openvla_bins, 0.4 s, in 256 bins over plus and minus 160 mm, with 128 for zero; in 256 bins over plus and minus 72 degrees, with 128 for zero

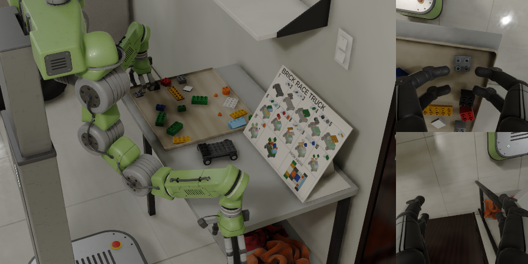R 87 330 1769, 0 79 61, -28 -59 76, 126, tips 18 -74 147, 18 74 147, -18 74 147, -18 -74 147. L -227 -177 2545, 0 79 61, -50 -52 69, 38, tips 18 27 131, 18 -27 131, -18 -27 131, -18 27 130. Base. Camera 1439, 0 -79 -61

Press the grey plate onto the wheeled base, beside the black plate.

128 128 128 128 128 128 255 128 128 128 128 128 128 128 128 128 128 128 128 127 143 138 128 128 128 57 128 121 128 128 132 128 128 132 128 128 122 129 128 128 128
